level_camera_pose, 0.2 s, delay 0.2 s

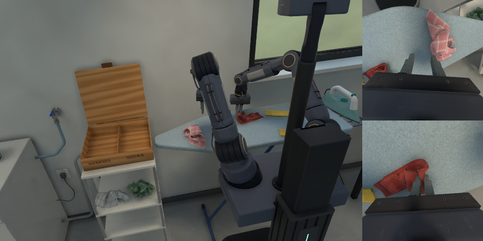R 289 808 1331, -4 100 0, -100 -4 2, 7. L 92 703 1199, 0 100 0, -99 0 16, 40. Base. Camera 1745, -4 53 85, 100 7 0
R572702583496600500400496502007 L523676550500600500401500516040 B500500500

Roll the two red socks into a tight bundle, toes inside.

R579698585481598496403481485007
